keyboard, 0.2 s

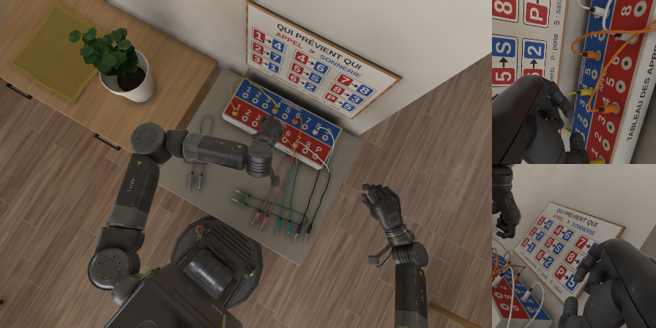R 362 853 54, -35 60 72, -27 -80 54, 10, tips 17 29 106, 18 65 108, 6 43 74, -10 41 66, -21 39 60. L 56 886 254, -37 82 43, -82 -7 -58, 11, tips 17 -29 106, 17 -65 108, 6 -44 74, -10 -40 66, -21 -39 60. Base. Camera 1050, 0 99 15, 100 0 0

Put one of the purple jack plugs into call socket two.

L> a18 f4 s15 k6 q7 l6
